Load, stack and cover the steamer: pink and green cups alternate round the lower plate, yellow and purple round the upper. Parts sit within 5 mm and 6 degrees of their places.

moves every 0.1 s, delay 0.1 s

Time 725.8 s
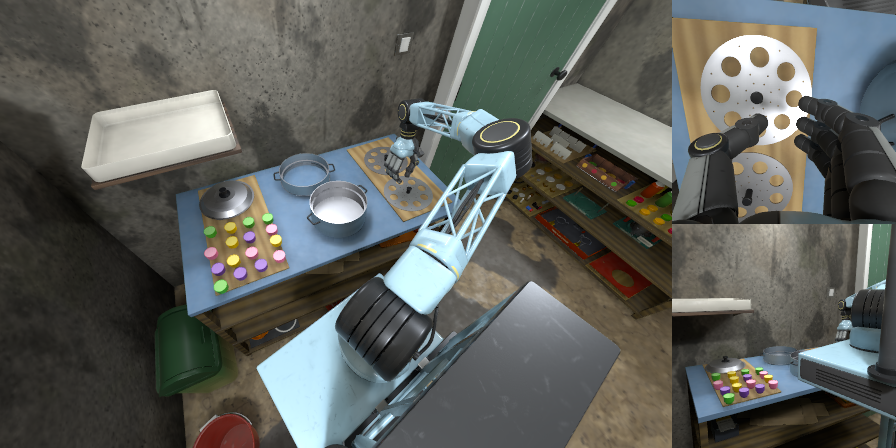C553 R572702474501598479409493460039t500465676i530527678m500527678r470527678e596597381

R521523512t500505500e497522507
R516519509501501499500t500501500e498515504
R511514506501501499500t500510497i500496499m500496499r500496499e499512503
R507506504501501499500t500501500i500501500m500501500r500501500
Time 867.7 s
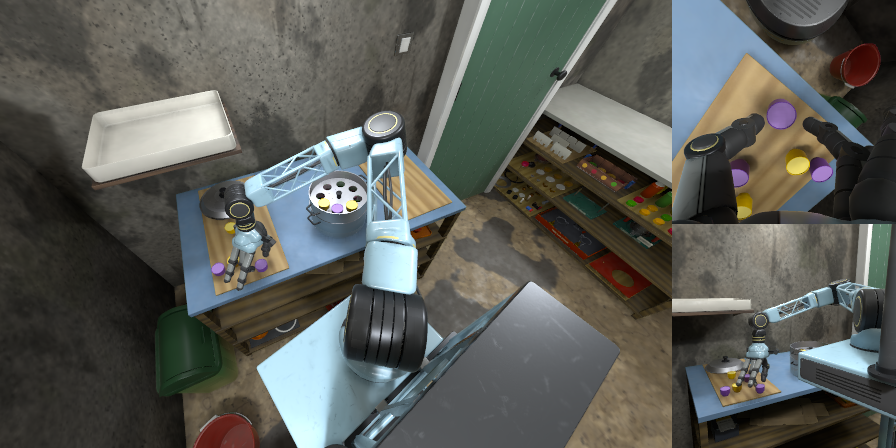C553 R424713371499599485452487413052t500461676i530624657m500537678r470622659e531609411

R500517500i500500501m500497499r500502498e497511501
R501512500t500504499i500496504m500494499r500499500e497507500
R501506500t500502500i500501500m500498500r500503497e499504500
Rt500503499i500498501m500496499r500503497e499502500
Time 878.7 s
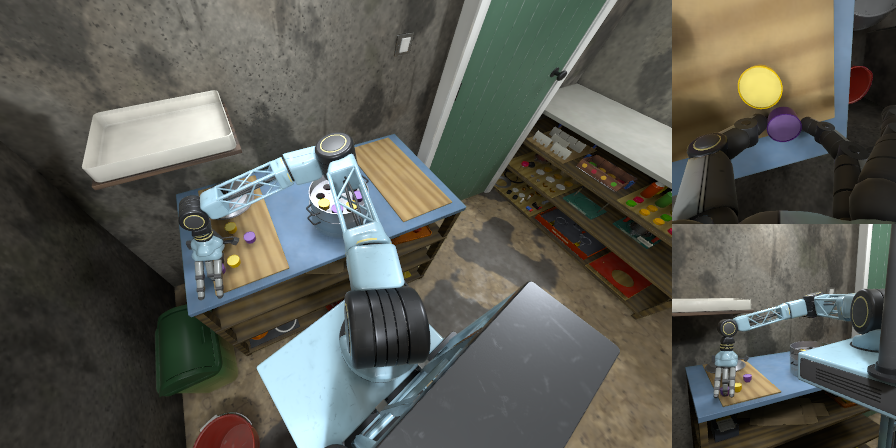C553 R386719367495599486512487402043t500466676i530624657m500532678r470624657e498626411

R500497500i500497503m500496499r500496503
R500490500t500503499i500496504m500494498r500495504
R502478500i500494505m500495499r500493506
R505464502t500504499i500493506r500493505e509480501
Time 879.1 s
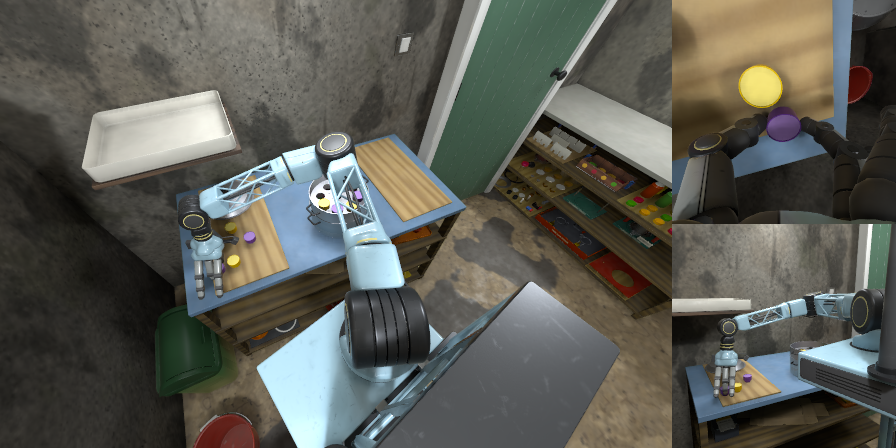C553 R386718367494599486512487402043t500465676i530622659m500531678r470621660e498624410

R514457507i500492506r500492506e519480502
R528458514i500493505r500494504e534479503
R539462520e546478503
R544465522e551479501
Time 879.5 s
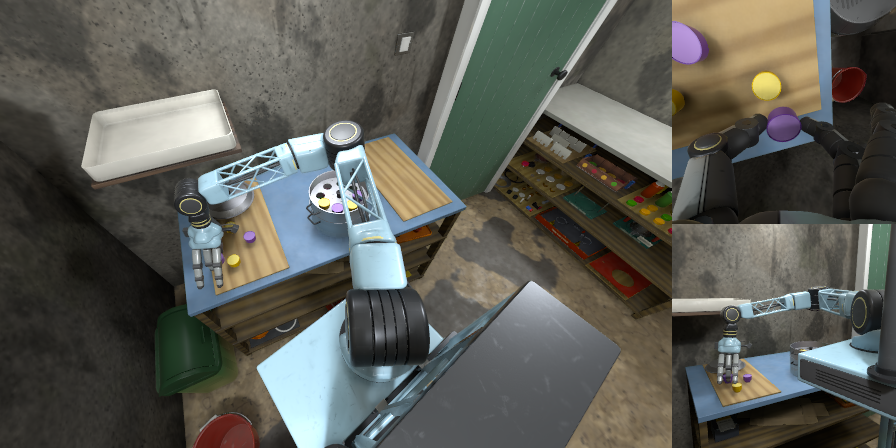C553 R392702370494599487512487402042t500466676i530614666m500531678r470613666e506615411

R544466522e549479498
R544467522e549481496
R544468524500501499500e549482494
R545472526499503499500e551485492
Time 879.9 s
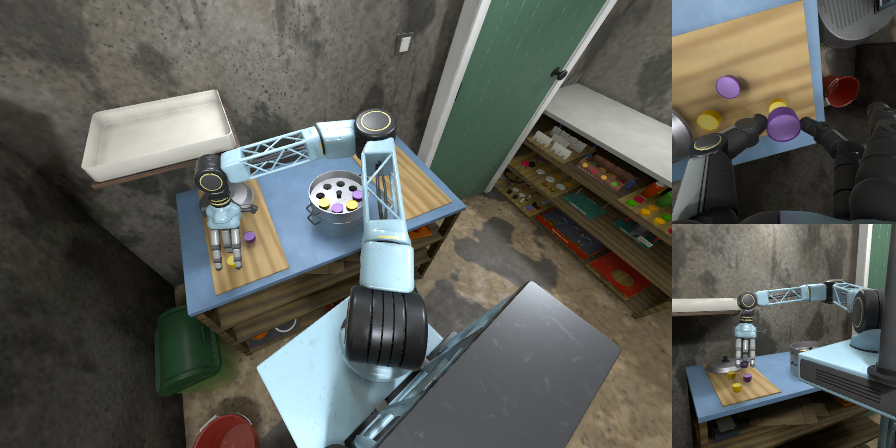C553 R410687379494599487512488402042t500466676i530612667m500531678r470611667e527607411

R546479531499505499500e551489490
R546486535500508499500e551492488
R545493538500510499500e549497487
R544497539500512499500e546499486
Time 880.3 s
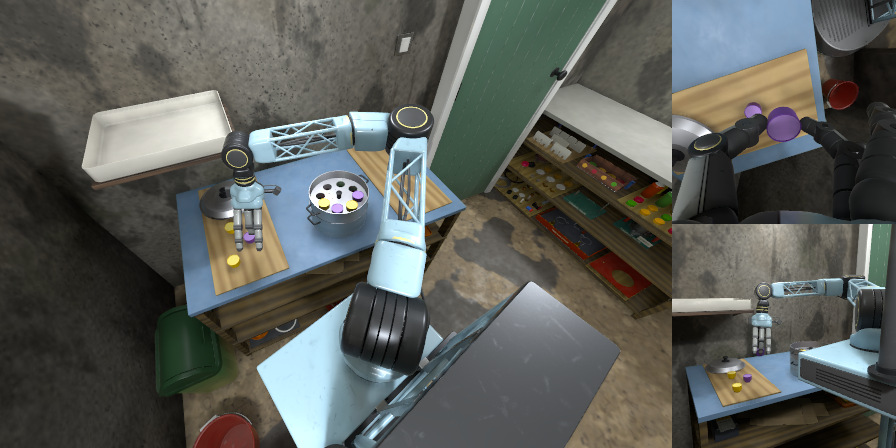C553 R428678392493599487506487401042t500466676i530612667m500531678r470611667e548602407

R543500540500513500500e544500485
R544500540500513500500e541500484
R544500540500513500500e539500483
R544500540500513499500e536500483
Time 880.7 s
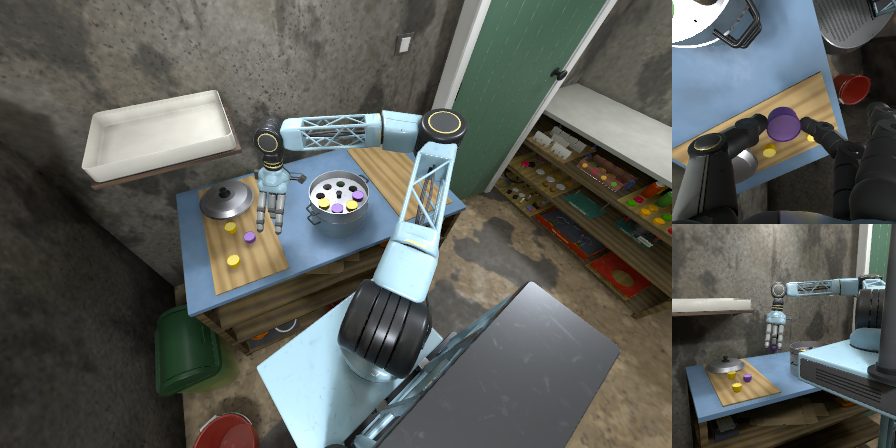C553 R446678408491599488488487402042t500466676i530612667m500531678r470611667e567603400

R543500540501513499500e531500484
R543500540501513499500e529500484
R543500540500513500500e527500484
R543500539500512500500e524500485
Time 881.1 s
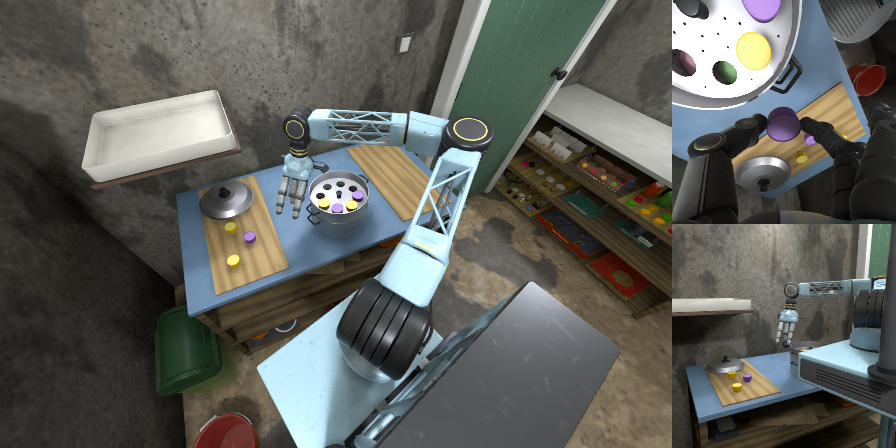C553 R465678424489599490470487406042t500466676i530612667m500531678r470611667e581603394

R537505534501511499500e519502488
R527515525501508499500e513509493
R515521514
R506518506501502500500
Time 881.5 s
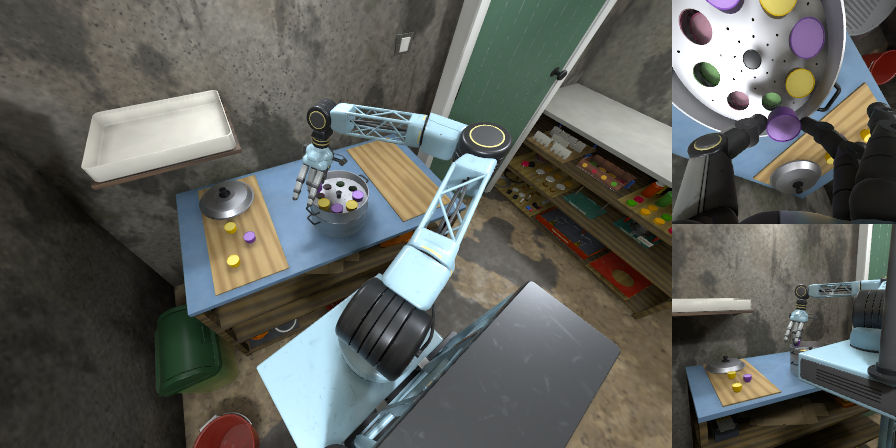C553 R480680438488599491456487411042t500466676i530612667m500531678r470611667e589605389

R501512501
R499506499
R499503499
hold
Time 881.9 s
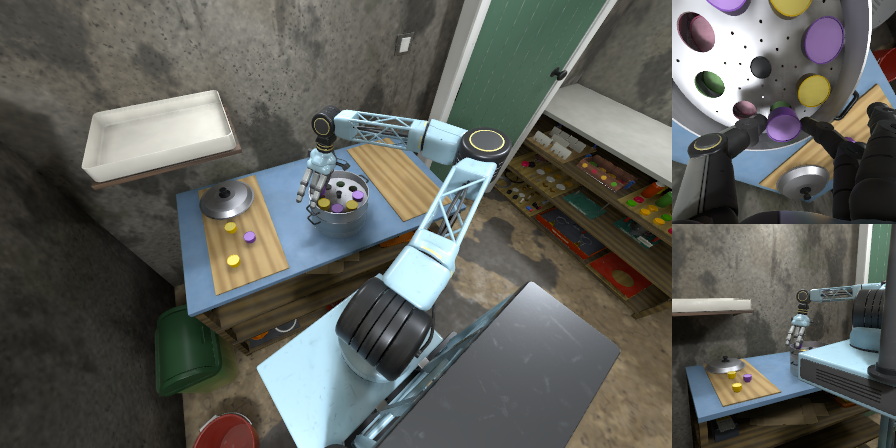C553 R481686440488599492454487412042t500466676i530612667m500531678r470611667e590608388

hold
hold
R500504500
R500509499t500503499i500499501m500497499
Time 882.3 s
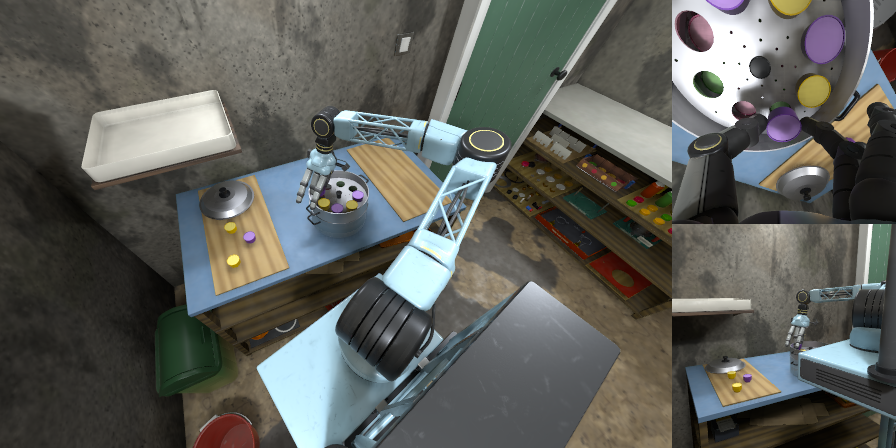C553 R481686440488599492454487412042t500466676i530612667m500531678r470611667e590608388

R500511499t500501500i500499500m500499500
R500509500t500499500i500500499m500501500e500507501
R500505500i500501499e500508501
R500502500t500499500m500501500e499504501
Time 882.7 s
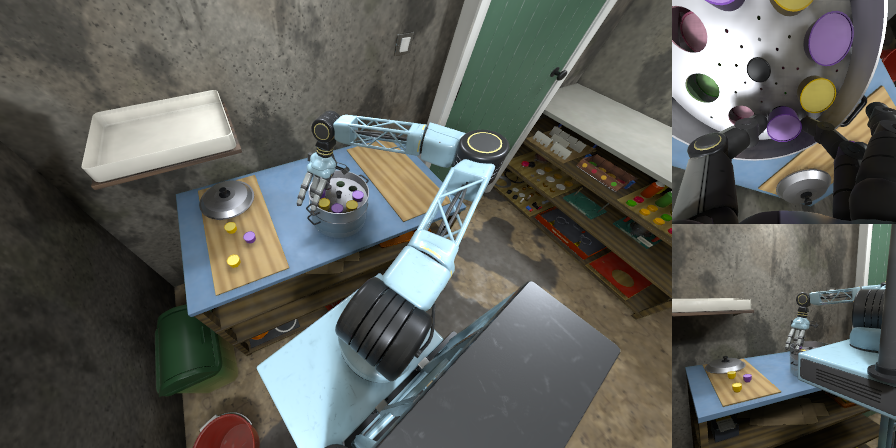C553 R481690439488599492454487412044t500465676i530610667m500532678r470611667e590609389

Rt500498500i500501500m500501500
R500500500t500498500m500501500
R500501500
R500500500i500501499m500501500r500502499
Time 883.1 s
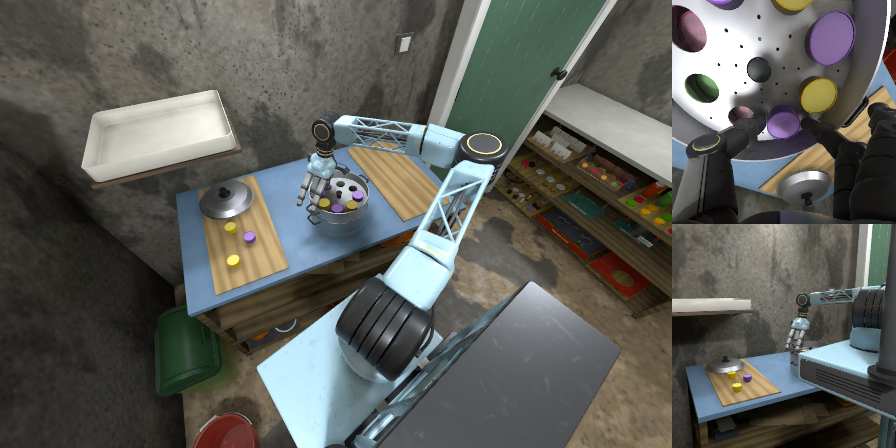C553 R481691440488599492454487412047t500463676i530612667m500533678r470611667e590610389

R500494499
R500486499i500504497r500505497
R500474500i500508495r500507494e500487498
R498466499i500508494r500508493e497483499
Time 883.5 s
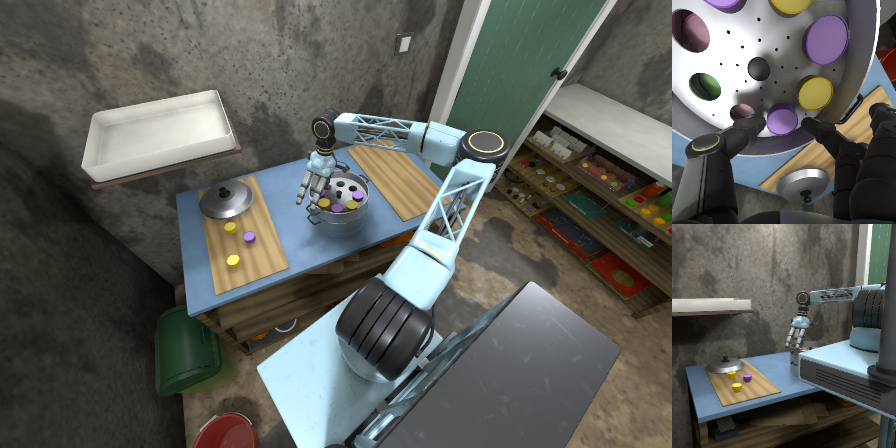C553 R481687439488599492454487412048t500463676i530614665m500534678r470615665e590609388

R492465490499501500500i500507494r500507494e496480499
R485471479499503500500t500499500i500504497m500502500r500506495e496481499
R476483468500505500500t500498500i500503497m500503500e494486501
R470496459500506499500i500505496e491490504
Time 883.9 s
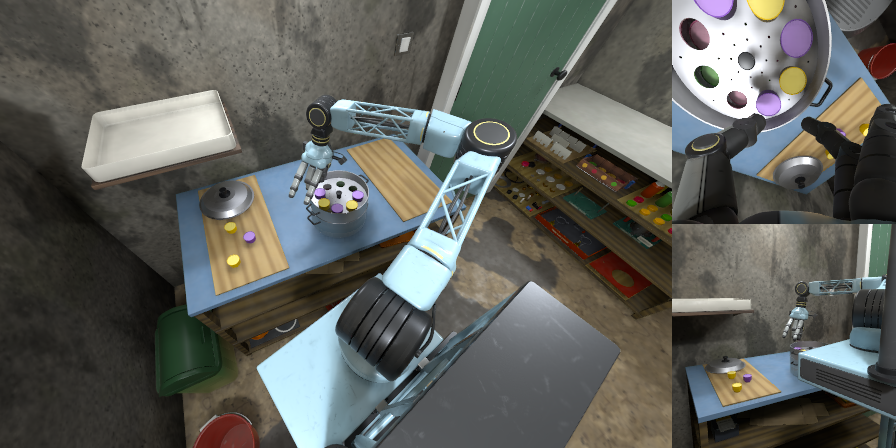C553 R477674434487599492452487413049t500463676i530621661m500535678r470623658e589601388

R466501455500506500500i500503497r500501499e487490506
R465502454499506500500e485491508
R466502454499507500500e483491509
R466502454499507500500i500501499e480491510
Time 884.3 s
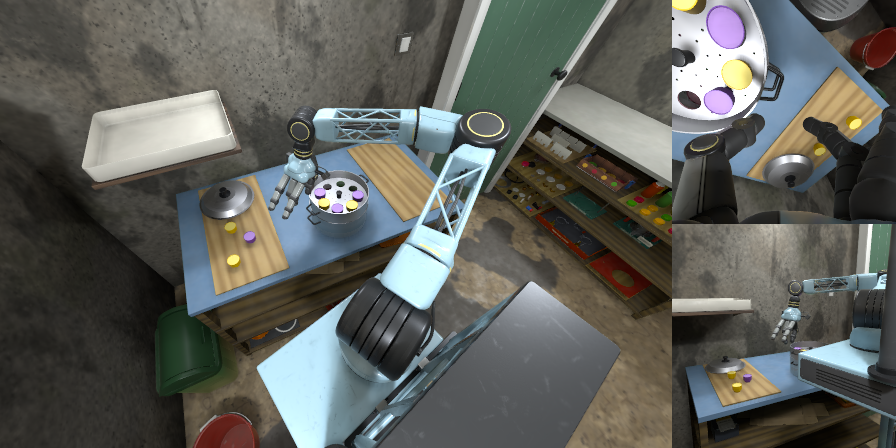C553 R463674416487599494444488418052t500461676i530624658m500537678r470624657e584597390

R466501454500506500500e477492511
R466502454500506501500e473493512
R464505456499506501500e468494514
R462507459499506500500e463494516
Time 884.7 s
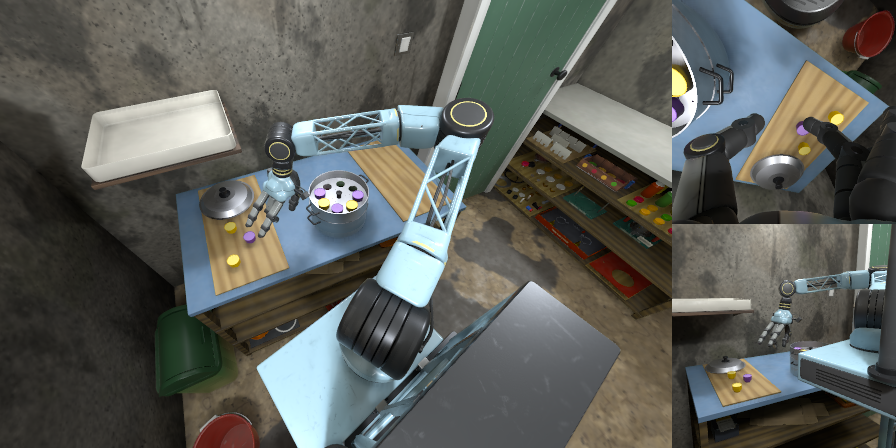C553 R447676395487599495435488425052t500461676i530624657m500537678r470624657e571592396

R459512464499505500500e456498518
R457517468500504501500e452503518
R456523474500503501500e449507518
R456527479500502501500e448512517
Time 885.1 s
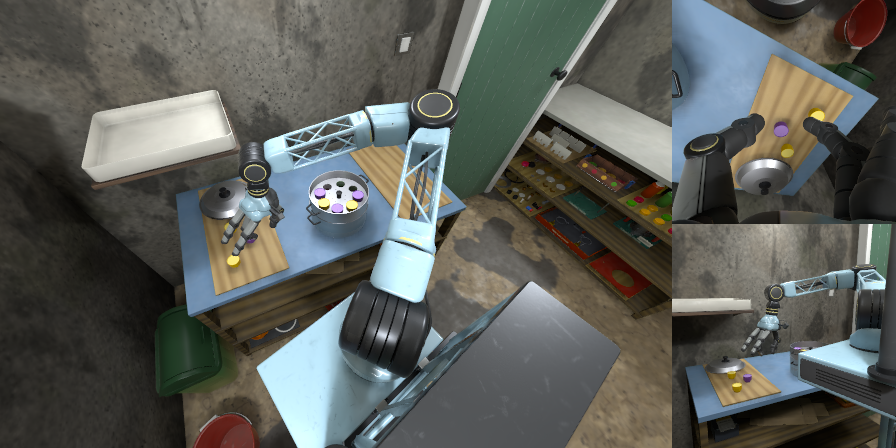C553 R432681382487599496431488429052t500461676i530624657m500537678r470624657e556591402

R455531486e448519516
R455533491e449523514
R455535494500500501500e449524511
R457535495e452524508
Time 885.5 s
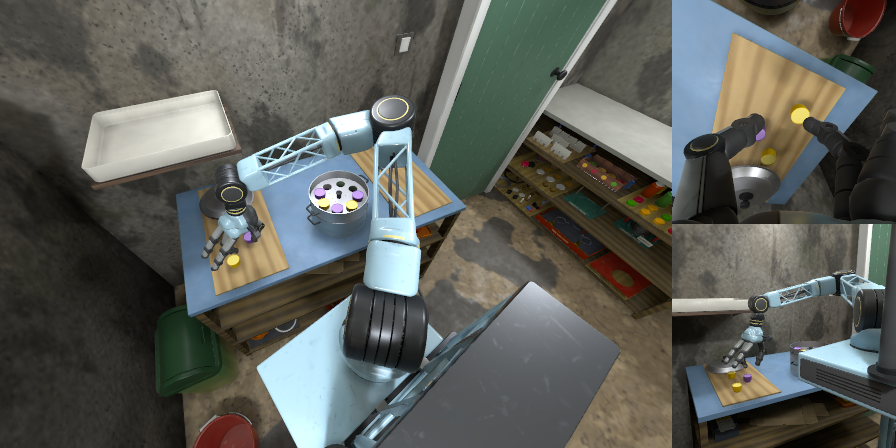C553 R414694377487599496430487430052t500461676i530624657m500537678r470624657e534597408

R463532497e458523505
R471527498e470521504
R483520499
R493514500
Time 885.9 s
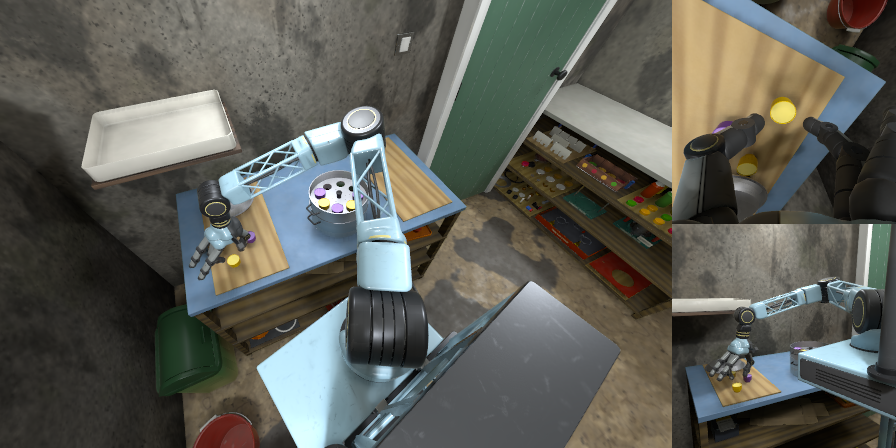C553 R399706375486599495430487430052t500461676i530624657m500537678r470624657e516606411

R499508501
R500504501
hold
hold
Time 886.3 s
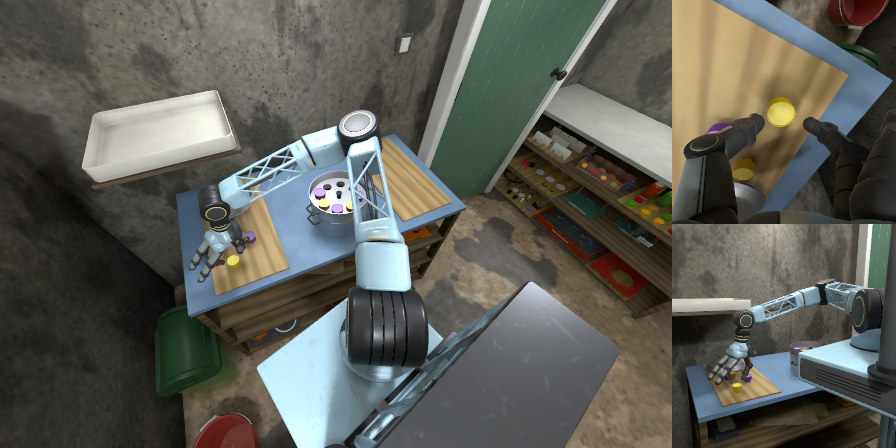C553 R398710375486599496430487430052t500461676i530624657m500537678r470624657e514609411

hold
R500505500
R499511500
R499517500e497512501
R500519500t500502500m500498500e497514501
